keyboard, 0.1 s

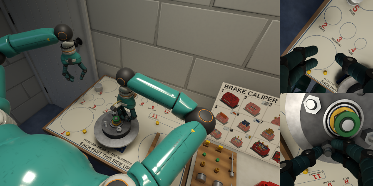R -35 579 462, 1 100 -1, -78 1 63, 12, tips 0 -14 145, 12 15 146, -12 15 146. L -308 498 650, 0 100 0, 97 0 23, 27, tips 0 23 145, 12 -21 146, -12 -22 146. Base. Camera 710, 3 67 74, 100 -5 0

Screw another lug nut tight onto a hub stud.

R> a1 i1 e13 x12 L> x1
